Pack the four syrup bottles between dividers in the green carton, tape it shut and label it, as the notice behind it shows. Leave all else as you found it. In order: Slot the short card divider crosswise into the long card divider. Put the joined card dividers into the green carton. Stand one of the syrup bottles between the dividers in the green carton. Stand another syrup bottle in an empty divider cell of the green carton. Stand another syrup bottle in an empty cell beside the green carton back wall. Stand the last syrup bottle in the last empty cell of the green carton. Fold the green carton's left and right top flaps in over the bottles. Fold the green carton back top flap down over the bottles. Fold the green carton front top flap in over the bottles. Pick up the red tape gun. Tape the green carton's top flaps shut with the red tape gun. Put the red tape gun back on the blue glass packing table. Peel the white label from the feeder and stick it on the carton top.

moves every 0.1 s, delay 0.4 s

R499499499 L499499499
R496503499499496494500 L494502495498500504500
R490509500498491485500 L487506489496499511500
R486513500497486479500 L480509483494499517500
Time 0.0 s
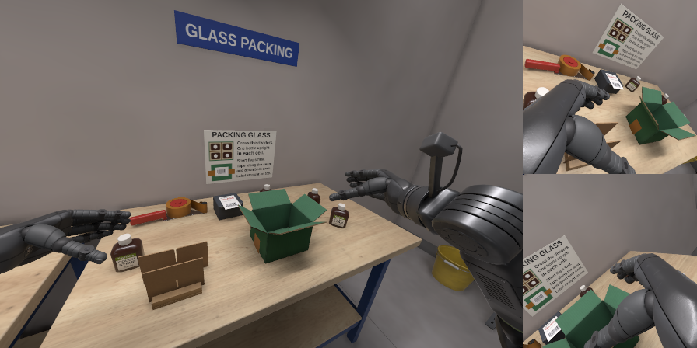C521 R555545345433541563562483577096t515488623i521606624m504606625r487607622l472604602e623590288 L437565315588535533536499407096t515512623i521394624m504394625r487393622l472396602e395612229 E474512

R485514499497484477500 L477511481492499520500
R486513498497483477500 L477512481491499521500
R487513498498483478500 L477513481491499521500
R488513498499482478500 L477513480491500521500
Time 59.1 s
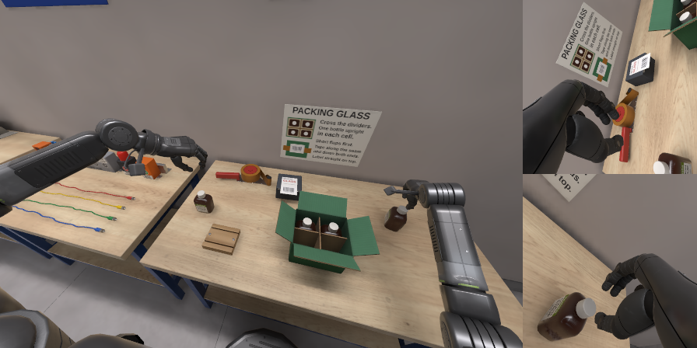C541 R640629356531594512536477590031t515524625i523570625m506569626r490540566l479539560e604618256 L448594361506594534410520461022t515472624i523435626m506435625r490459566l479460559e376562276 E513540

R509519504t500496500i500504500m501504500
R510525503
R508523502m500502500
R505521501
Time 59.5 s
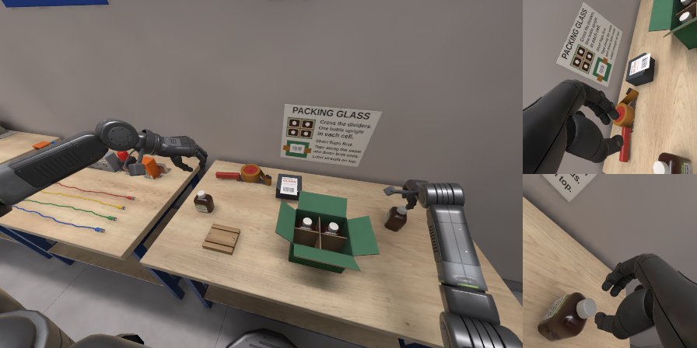C541 R640629356531594512536477590031t515524625i523570625m506569626r490540566l479539560e604618256 L448594361506594534410520461022t515472624i523435626m506435625r490459566l479460559e376562276 E513540

R502517500
R501510499
hold
R501500499
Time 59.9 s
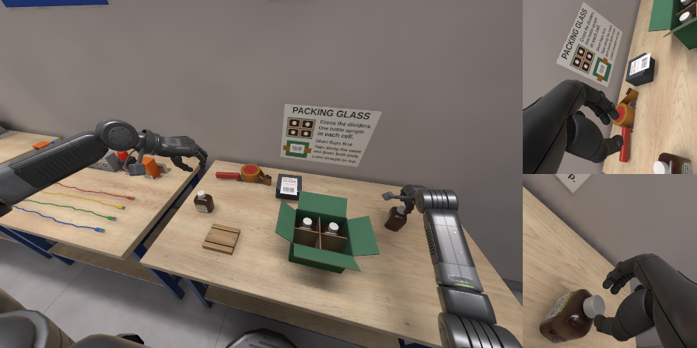C541 R643638357531594512536477591038t515520625i524573625m507573626r490540566l479539560e603618256 L448594361506594534410520461022t515472624i523435626m506435625r490459566l479460559e376562276 E513540

hold
hold
Rt500506500i500495500m500494500
hold
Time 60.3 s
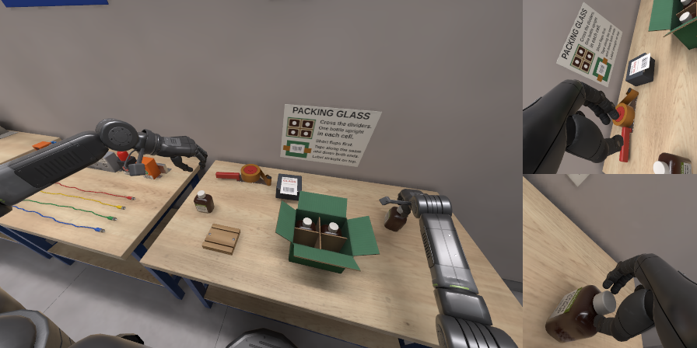C541 R643643358531594512535477591039t515520625i524574625m506574626r490540566l479539560e602619255 L448594361506594534410520461022t515472624i523435626m506435625r490459566l479460559e376562276 E513540

Rt500506500i500495500m500494500
Rt500500499i500495500m500494500
Ri500495500m500494500
R500499499i500495500m500499499
Rt500501500i500499500m500498499
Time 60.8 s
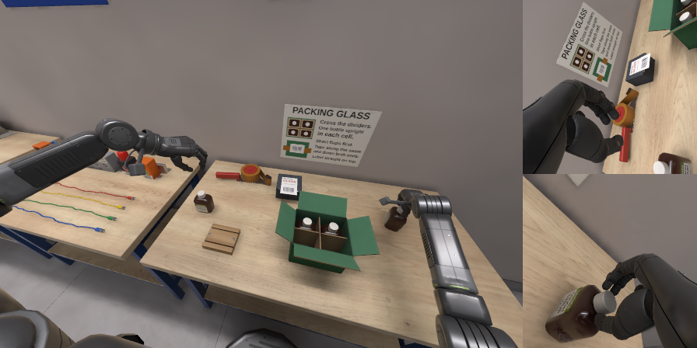C541 R643643358531594512535477591031t515523625i524570625m506569626r490540566l479539560e602619255 L448594361506594534410520461022t515472624i523435626m506435625r490459566l479460559e376562276 E513540

Rt501510499i500497499m500495498r500500499l500500499
Rt502517497i499494498m499490497r500500497l500500497
Rt502519495i499492497m499489496l501500497
R500492499t502519495i499490497m499488496r500500497
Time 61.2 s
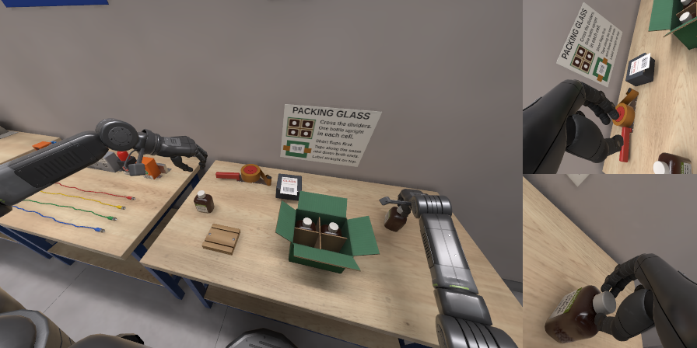C541 R643643358531594512535476590028t515522624i524565626m507566626r490540566l479539560e602619255 L448594361506594534410520461022t515472624i523435626m506435625r490459566l479460559e376562276 E513540

R499480499r500500497l501501497
R494466497500495499500t501520494i498490497m500488495
R485457493501488499500t500522493i498490497r500500497
R476454490501483500500r500500497l500500498
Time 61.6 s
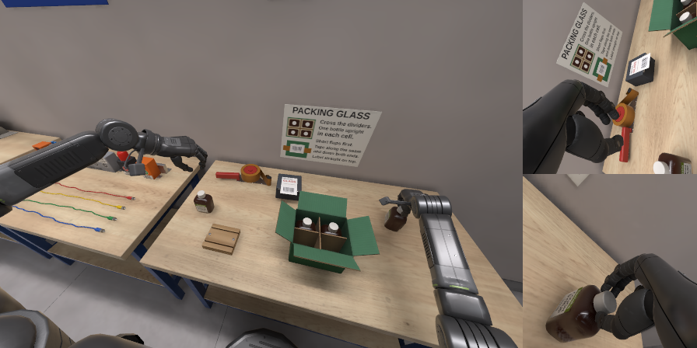C541 R643643358531594512535477591025t515525624i524565625m506566626r490540563l479539557e602619255 L448594361506594534410520461022t515472624i523435626m506435625r490459566l479460559e376562276 E513540

R473455489500481501500t500522494l500500498
R473456489500480501500
R474457489500480500500m499489496r500501498l500501498
R474457490500480500500
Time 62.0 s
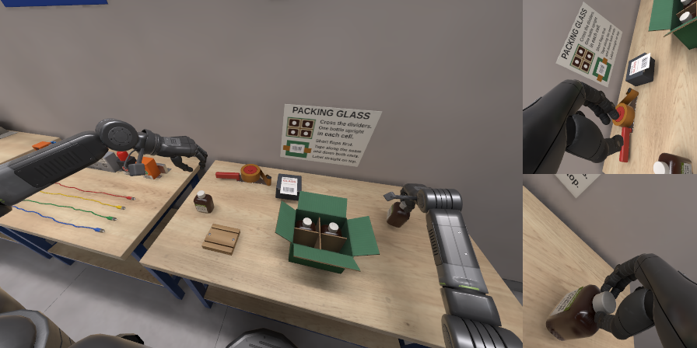C541 R640633357531594514529477593024t516524624i524564625m506564625r490540560l479540554e605618254 L448594361506594534410520461022t515472624i523435626m506435625r490459566l479460559e376562276 E513540

R473457490500480500500
R472459489500480501500r499501499l500501499
R471462488500480501500
R469467488500480501500
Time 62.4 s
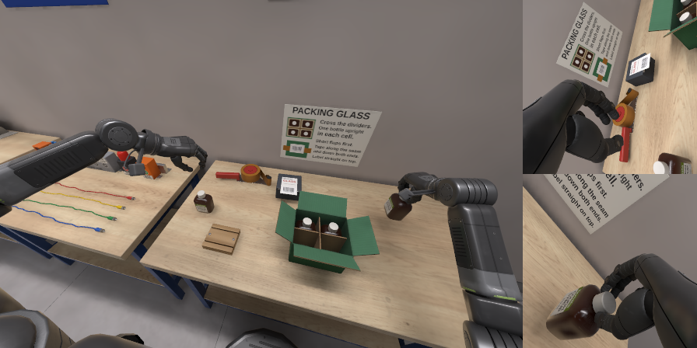C541 R630617353526594522503477597025t515524624i524564625m506564625r490540558l479540552e611615252 L448594361506594534410520461022t515472624i523435626m506435625r490459566l479460559e376562276 E513540

R466473487500480501500r500502499
R463480486500480501500
R461487485500480500500
R459492485500480500500
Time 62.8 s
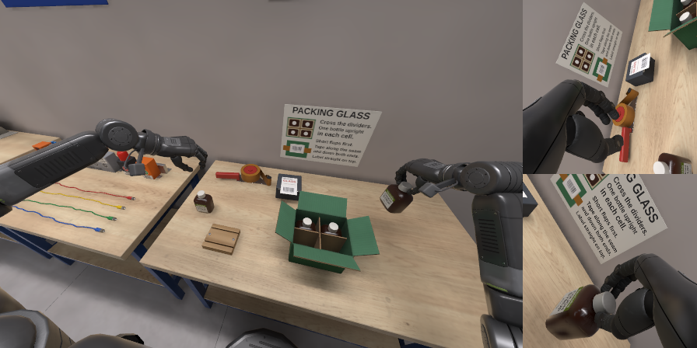C541 R618601349519594528477477594024t515524624i524564625m506564626r490542556l478542551e615609253 L448594361506594534410520461022t515472624i523435626m506435625r490459566l479460559e376562276 E513540

R456497484500480501500
R455500484500481501500
R454502484500480501500e489509504
R455502484500480500500e488509506
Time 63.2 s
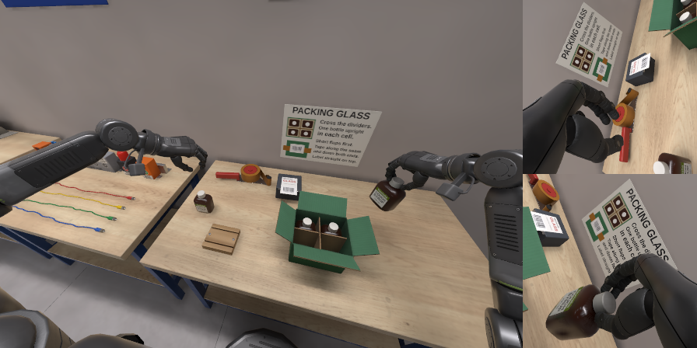C541 R604594344511594532452477585024t515524624i524564625m506564626r490543556l478542550e616607255 L448594361506594534410520461022t515472624i523435626m506435625r490459566l479460559e376562276 E513540

R455503483500480500500
R456504484500481500500
R456506484500480501500t500523493
R457509484500480501500
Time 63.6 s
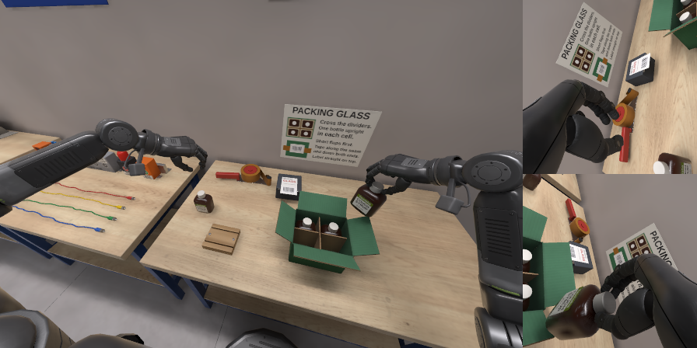C541 R585594338501594534431477568024t515524624i524564625m506564626r490543555l478542550e613609256 L448594361506594534410520461022t515472624i523435626m506435625r490459566l479460559e376562276 E513540

R458512485500480501500
R460515486500481500500
R461519486500481500500
R465519487500482500500e482512502
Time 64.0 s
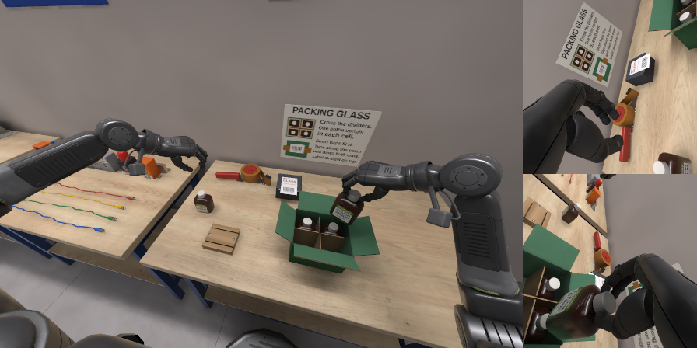C541 R567596332493594533415477547024t515524624i524564625m506564626r490543555l478542550e608612258 L448594361506594534410520461022t515472624i523435626m506435625r490459566l479460559e376562276 E513540

R471517489500485501500
R482510492500490501500
R493504496
R500499498
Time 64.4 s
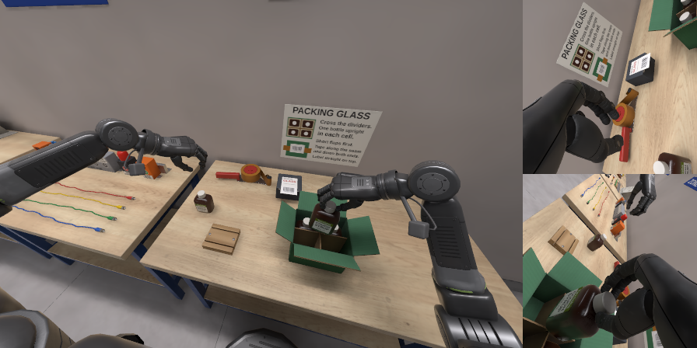C541 R550603327484594530405477522024t515524624i524564625m506564626r490543555l478542550e603616260 L448594361506594534410520461022t515472624i523435626m506435625r490459566l479460559e376562276 E513540

hold
hold
R500507498499499497500
R499517497499499495500
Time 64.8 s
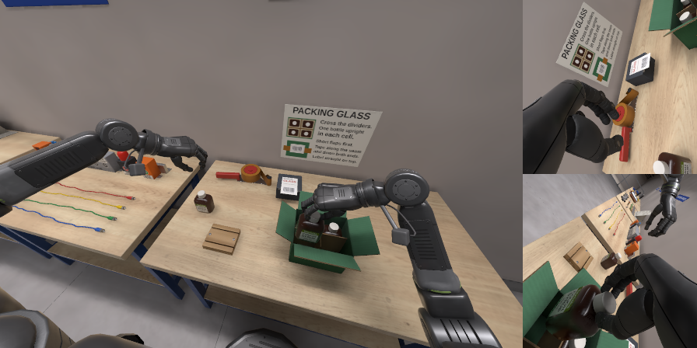C541 R541609324479594527403476508024t515524624i524564625m506564626r490543555l478542550e598619260 L448594361506594534410520461022t515472624i523435626m506435625r490459566l479460559e377562276 E513540

R499523498499500496500
R500524498
R501528498500500500500
R502533498
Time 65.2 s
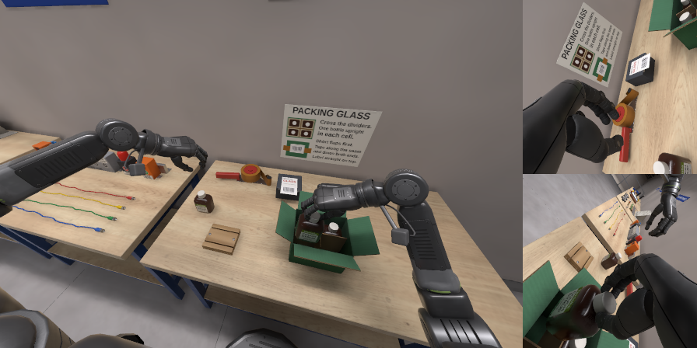C541 R541610324480594526403477507024t515524624i524564625m506564626r490543555l478542550e598619260 L448594361506594534410520461022t515472624i523435626m506435625r490459566l479460559e376562276 E513540

R501536499
R501535499
R501529499
R501521499
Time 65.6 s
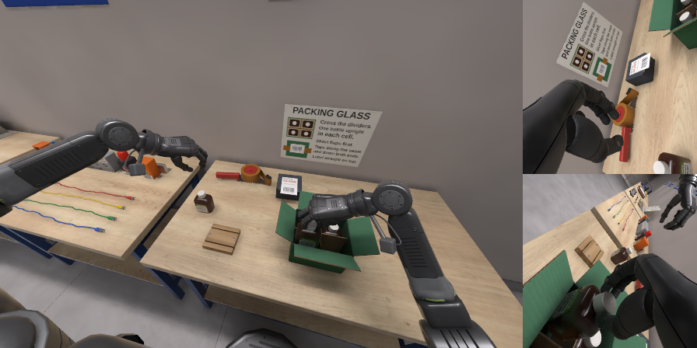C541 R541621323483595525402481507024t514524624i524564625m506564626r490543555l478542550e598622255 L448594361506594534410520461022t515472624i523435626m506435625r490459566l479460559e377562276 E513540

R501516499
R501514498e495506494
R501508498
hold
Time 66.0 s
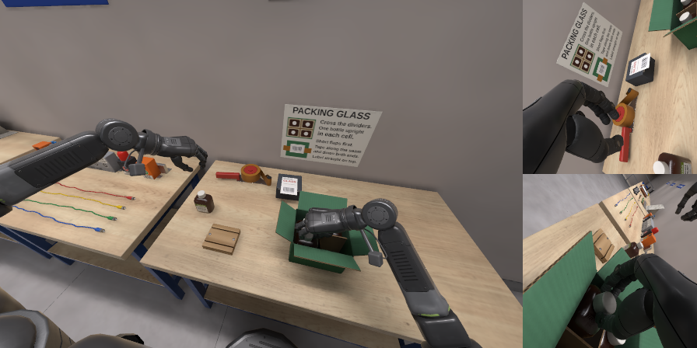C541 R541635323483595525402481507024t515524624i524564625m506564626r490543555l478542550e597627248 L448594361506594534410520461022t515472624i523435626m506435625r490459566l479460559e377562276 E513540

hold
hold
hold
R500499500t500517495i499493498m500492497 Lt500503500i500497500m500498500
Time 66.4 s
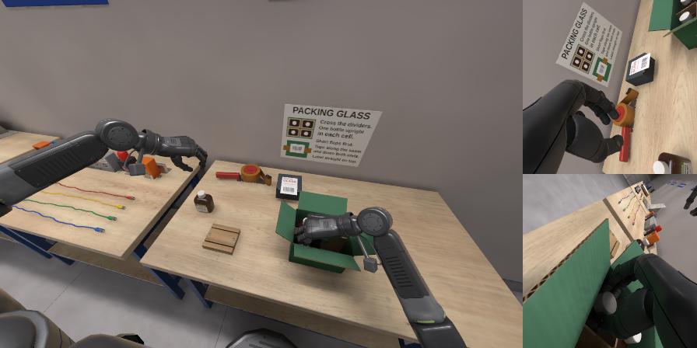C541 R541641323483595525402481507024t514524624i524564625m506564626r490543555l478542550e596629246 L448594361506594534410520461022t515472624i523435626m506435625r490459566l479460559e377562276 E513540

Rt500506499i500498499m500497499 Lt500508500i500492500m500492500
Rt500499500i500501500m500501500
R501497499t500499500i500502500 L500501500500501500500
R501485499t500499500i500502500m500502500 L496510503500504500500
R504472498500501500500t500499500i500503500m500502500 L492521508499509499500
R515464493500505500500t500498500m500502500 L487532512499513499500
R527465487500510500500t501500500i500502500m500504500r500498502l500499502 L485538515499515499500
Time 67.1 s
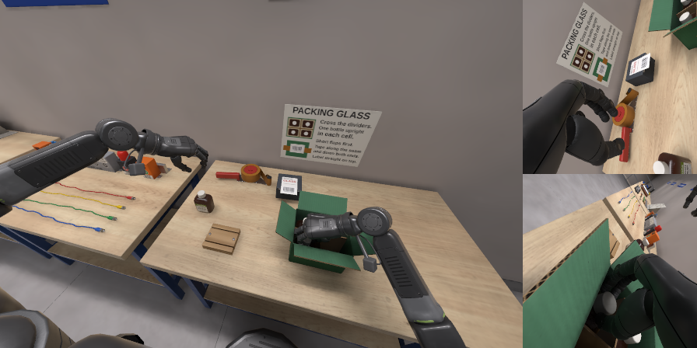C541 R541641323483595525402481507027t514523625i524564625m506565626r490543555l478542550e595629246 L448594361506594534410520461034t515478624i524429626m506428625r490459566l479460559e377562277 E513540

R538468482501514500500t500502500i500502501r500499504l500499503 L483542515500516499500
R543472479501516500500r500498507l501498506 L484541515500517499500
R547475478500517500500t500502500i500501500m500500499l500499504e523494471 L484541515500517499500
R547477478500517500500r500499503e520493470 L485538514499516499500
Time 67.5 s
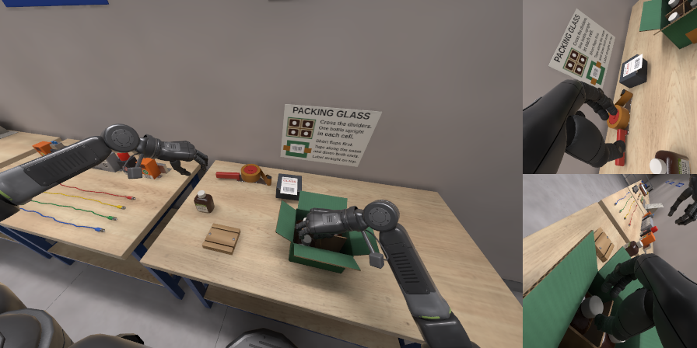C541 R543632322484595526402481510031t514521625i524567625m506567626r490543555l478542550e598626248 L445602364511594532407521470037t515479624i524427626m506427625r490459566l479460559e377564278 E513540

R547481478500517499500r500500502l500500502e519493467 L487531512500512499500
R547484478501517499500r500500502e518492465 L491521508500509500500
R549488477501517500500e514493463 L495511504
R549490476501516500500r500500502l501500502e510494463 L499503500500502501500
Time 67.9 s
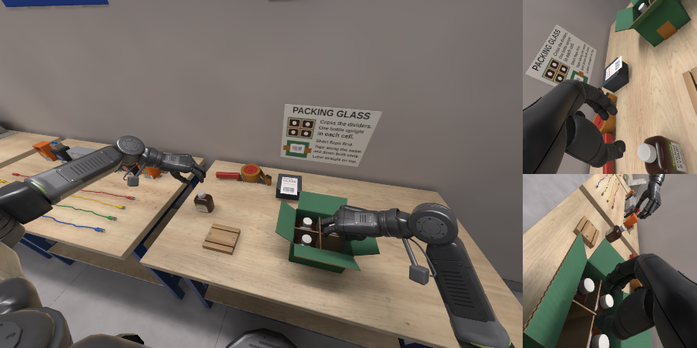C541 R560620315490595530407481530032t515523625i524569626m506570626r490541562l478540556e608624238 L438619370520594527403523492038t515479624i524427626m506427625r490459566l479460559e382571286 E513540

R550490476500516500500e507494465
R550490477500516499500e504495468
R549491478500517499500r500499501e500497471
R548491478500517499500e498499475
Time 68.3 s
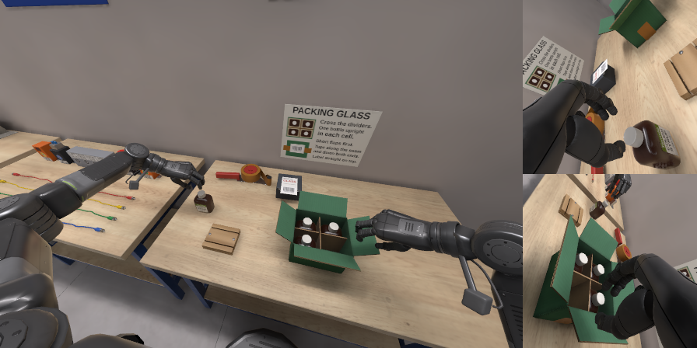C541 R579614307498595532416481551031t515523625i524569625m506570625r490541564l478540558e615621224 L434629374525594523403524505038t515479624i524427626m506427625r490459566l479460559e388576293 E513540

R549491478500517500500
R547492479500515500500
R539494482500513499500
R529495487500510499500
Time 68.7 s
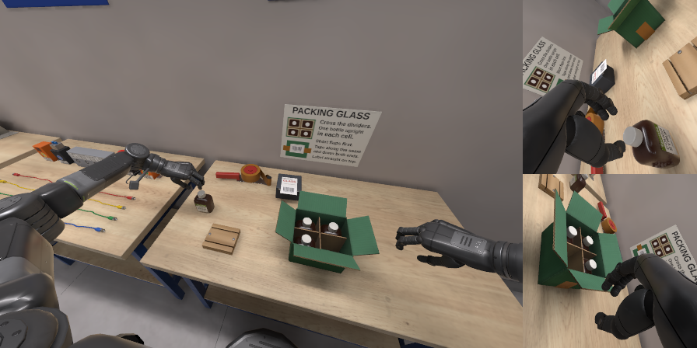C541 R599610298505594533430480569031t515523625i524569625m506570625r490541566l479540559e616619211 L434629374524594524403523506038t515479624i524427626m506427625r490459566l479460559e388576293 E513540

R516497493
R506499498500502500500
R501500500
hold
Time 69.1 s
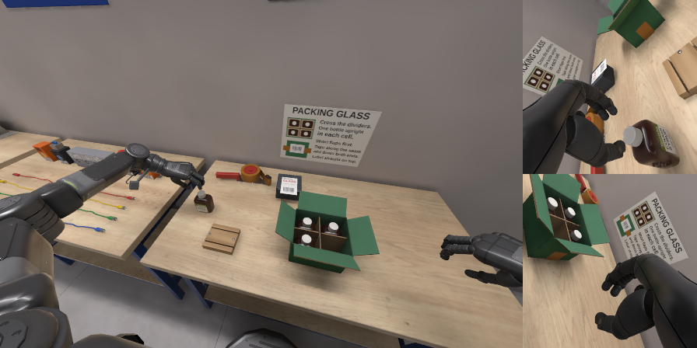C541 R617607290512594531446480582031t515523625i524569625m506570625r490540566l479540559e615619203 L434629374524594524403523506038t515479624i524427626m506427625r490459566l479460559e388576293 E513540

hold
hold
hold
R500500502
hold
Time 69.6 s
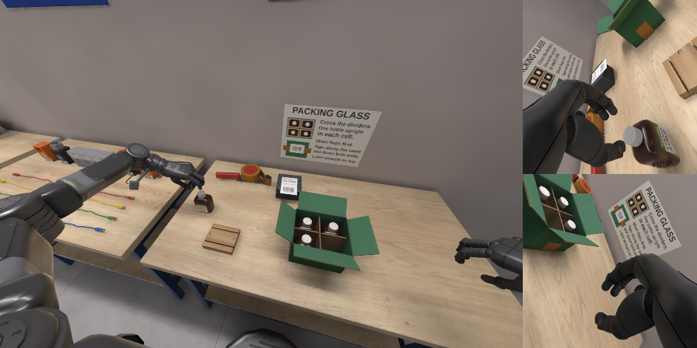C541 R621606288514594531450480584031t515523625i524569625m506570625r490540566l479540559e615619202 L434629374524594524403523506038t515479624i524427626m506427625r490459566l479460559e388576293 E513540

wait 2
L504509504t500501500i500499500
L507519508500501500500
L509525509
L507524507
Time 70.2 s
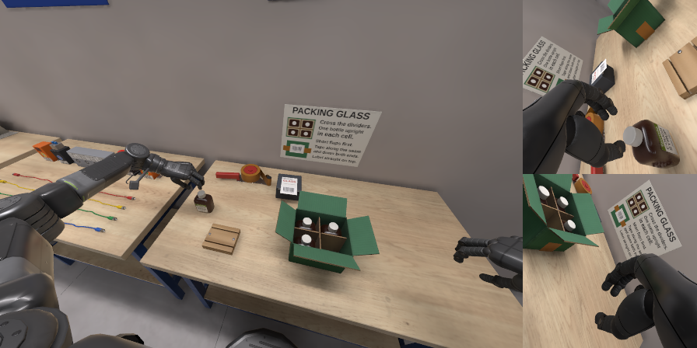C541 R621606288514594531450480584031t515523625i524569625m506570625r490540566l479540559e615619202 L434629374524594524403523506038t515479624i524427626m506427625r490459566l479460559e388576293 E513540

L504522504
L502518501
L500510500
L500503499
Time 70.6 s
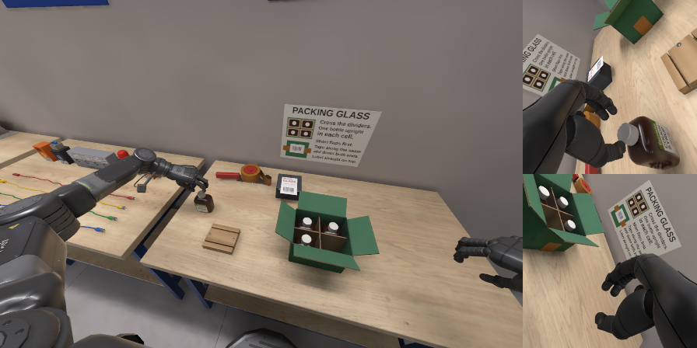C541 R621606288514594531450480584031t515523625i524569625m506570625r490540566l479540559e615619202 L437636377524594523403523507039t515480624i524426626m506427625r490459566l479460559e392580296 E513540

hold
hold
hold
Lt500495500i500506500m500505500
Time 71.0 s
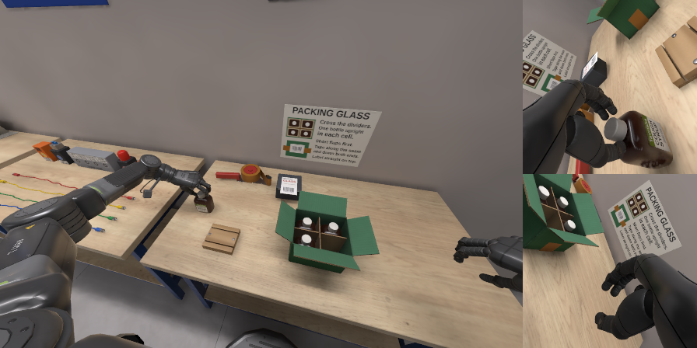C541 R621606288514594531450480584031t515523625i524569625m506570625r490540566l479540559e615619202 L437643377524594523403523506039t515480624i524426626m506427625r490459566l479460559e395583298 E513540

hold
Lt500495500i500506500m500505500
Lt500501500i500506500m500505500
Lt500501500i500506500m500505500
Li500506500m500505500
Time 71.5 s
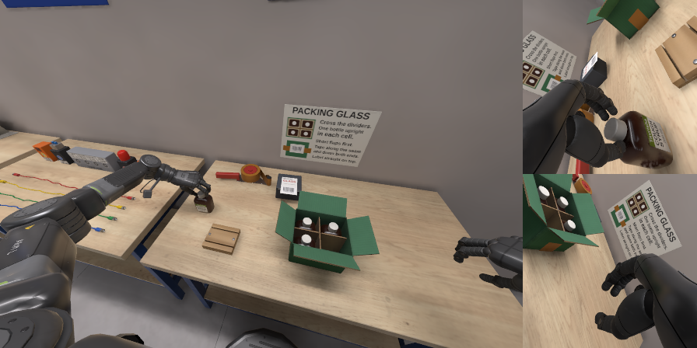C541 R621606288514594531450480584031t515523625i524569625m506570625r490540566l479540559e615619202 L437643377524594523403523506034t515478624i524429626m506429625r490459566l479460559e395583298 E513540

Lt501494499i500503499m500502499
Lt501485497i499506498m500504498r500500498l500500498
Lt502477494i498509496m500507496r500500497
Lt502478494i498511496m499509496l500500497
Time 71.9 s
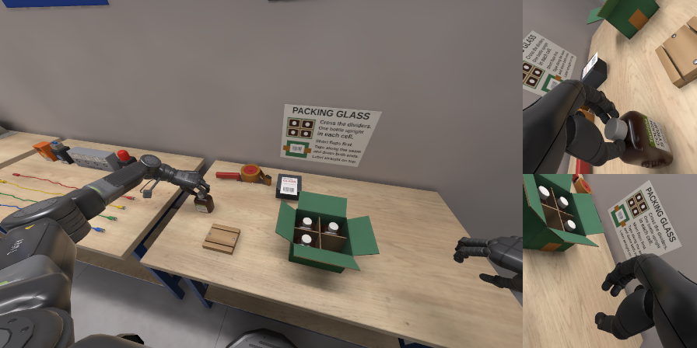C541 R621606288514594531450480584031t515523625i524569625m506570625r490540566l479540559e615619202 L437643377524594523403523507029t515478625i524435626m506434626r490459566l479460559e395583298 E513540

L500492500t501478494i498513496m499511496r500500497e497492500
L501480500r500500497l501499498
L510467496l501499498
L524458488r500500497l500499498
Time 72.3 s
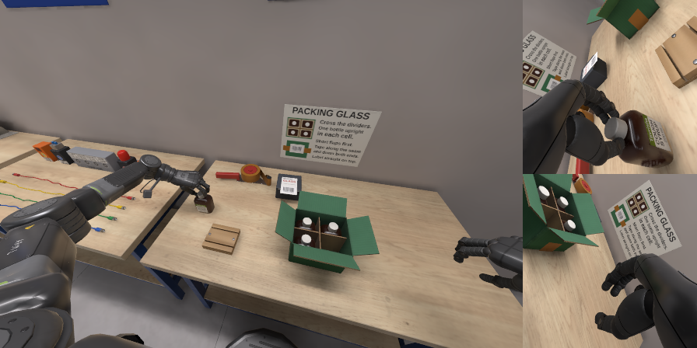C541 R621606288514594531450480584031t515523625i524569625m506570625r490540566l479540559e615619202 L437643377524594523403523506025t515475624i524435626m507434625r490459564l479460557e395583298 E513540

L535457482
L539457480i498511497m500509497r500499497l500500498
L540458480500501499500
L539459481l500499498
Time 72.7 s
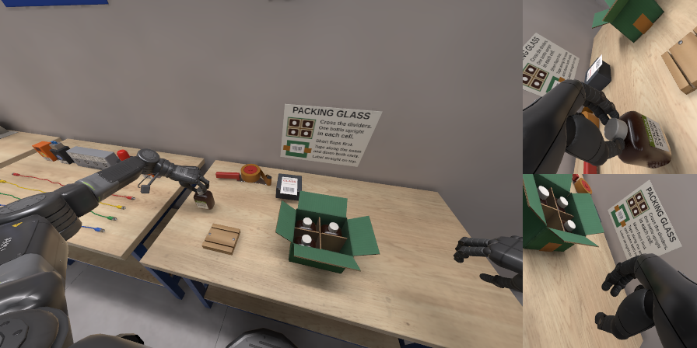C541 R621606288514594531450480584031t515523625i524569625m506570625r490540566l479540559e615619202 L440635376524594523403523506025t515476624i524437625m506436625r490459561l479459555e393579297 E513540

L539460481500501500500i499511496m500509496r499499498e499486502
L540461481e501486504
L542463480e504487507
L545468478e507492509
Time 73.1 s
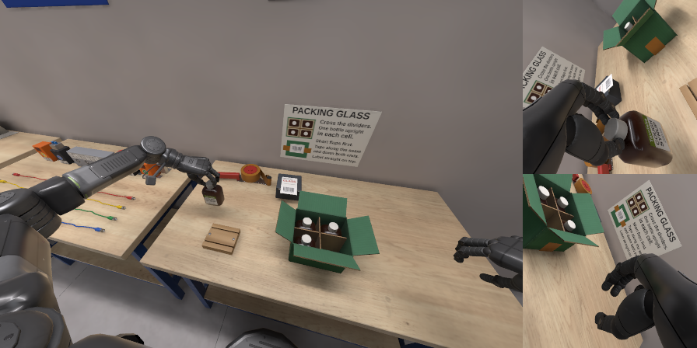C541 R621606288514594531450480584031t515523625i524569625m506570625r490540566l479540559e615619202 L455618369524594523403523507025t515476624i523436626m506436625r491459558l479459552e388574294 E513540

L547472477500501499500e510493512
L549479476e512493514
L550484476e516494517
L551488475e518494518
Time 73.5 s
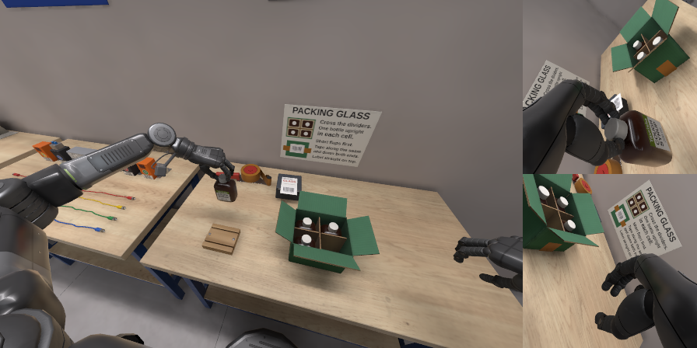C541 R621606288514594531450480584031t515523625i524569625m506570625r490540566l479540559e615619202 L471604361524594523403523508025t515476624i524437625m506436625r490458556l478458551e388569295 E513540

L552489474e522494520
L551491474500501500500e526492522
L551491475e528492522
L551491475e534491523
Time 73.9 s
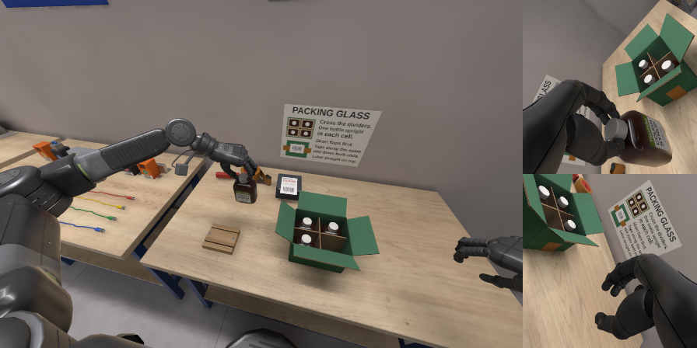C541 R621606288514594531450480584031t515523625i524569625m506570625r490540566l479540559e615619202 L491597352525594523403523508025t515476624i524437625m506436625r490458556l478458551e393566301 E513540

L551490475e536490522
L551493474e539490521
L550496474e541492519
L550500475500501499500e544495517
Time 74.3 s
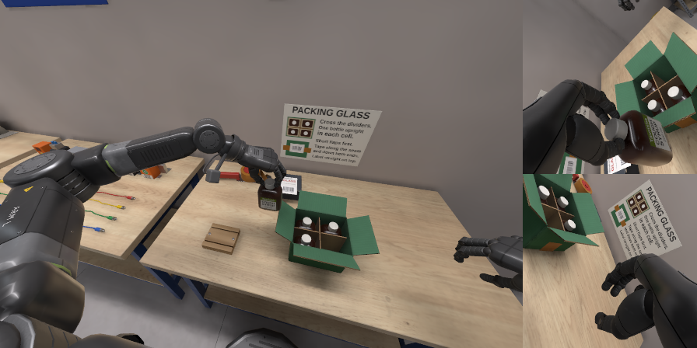C541 R621606288514594531450480584031t515523625i524569625m506570625r490540566l479540559e615619202 L512594342524594523403523509025t515476624i524437625m506436625r490458556l478458551e403563310 E513540

Re500502501 L548510476e546502515
L546517477e546507512
L543523478
L541525479t503477494r500499500
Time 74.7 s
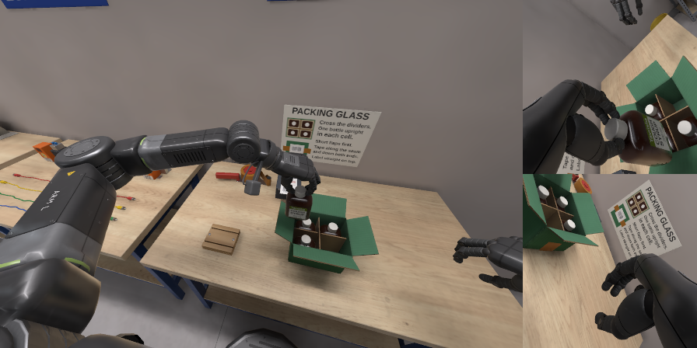C541 R621607288514594531450480584031t515523625i524569625m506570625r490540566l479540559e614619202 L533593332524594523403523509025t515476624i524437625m506436625r490458556l478458551e419560318 E513540

L534526482
L527522485
L517513491
L506505495
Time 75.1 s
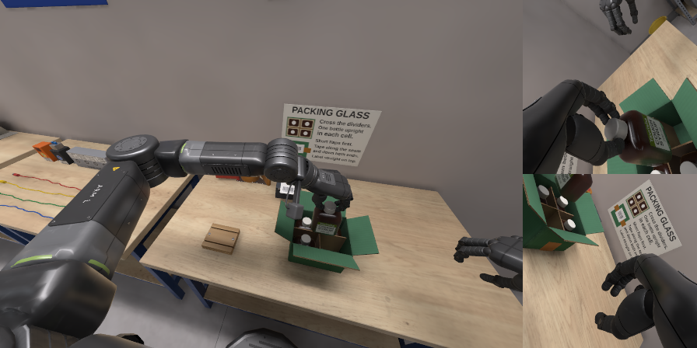C541 R621606288514594531450480584031t515523625i524569625m506570625r490540566l479540559e614619203 L552600323525594522403523510025t515476624i524437625m506436625r490458556l478458551e437561324 E513540

hold
hold
hold
L499498500500501500500
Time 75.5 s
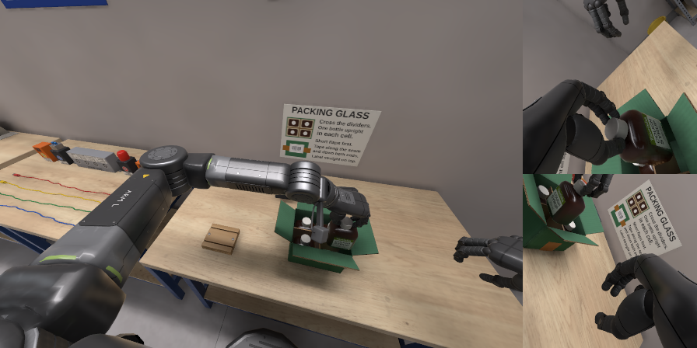C541 R621606288514594531450480584031t515523625i524569625m506570625r490540566l479540559e614619203 L563608318525594522403523510025t516476625i524437625m506436625r490457556l478458551e449568324 E513540

hold
L500503499501500501500
L501511498501500504500t501477493
L501519498501500505500
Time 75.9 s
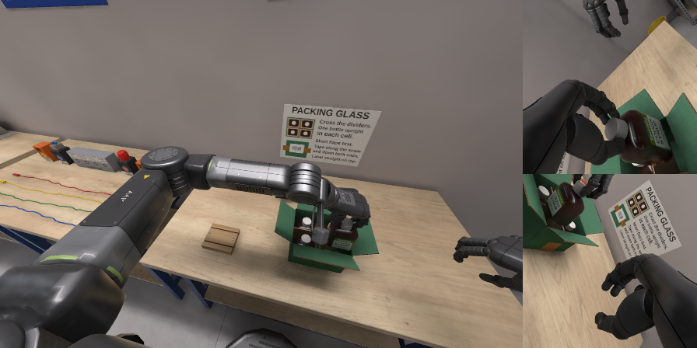C541 R621606288514594531450480584031t515523625i524569625m506570625r490540566l479540559e614619203 L563609318525594522403523510025t516476625i524437625m506436625r490457556l478458551e450569324 E513540

L500522499
L498526500
L498531500e501518497
L498534500e501520496
